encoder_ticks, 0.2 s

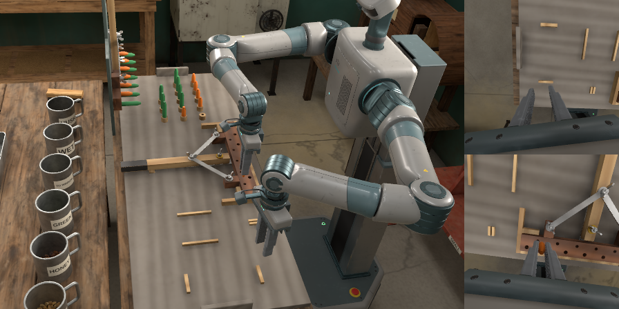R joints 87 -1 -89 99 -93 92 -80, 473 137 108, -1 -1 -100, 0 -100 1, 15. L joints 113 76 -109 105 -83 92 -141, 516 516 180, 0 -1 -100, 19 -98 1, 34. Torso joints 746. Base. Camera 861 1321 1204, -21 -74 -64, -97 21 8
3036,2040,1040,3180,993,3099,1142,15,3335,2907,811,3240,1102,3091,446,34,746,0,0,2048

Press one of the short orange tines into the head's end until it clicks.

3035,2024,1040,3169,988,3094,1147,0,3336,2906,811,3243,1099,3093,452,34,746,0,0,2048
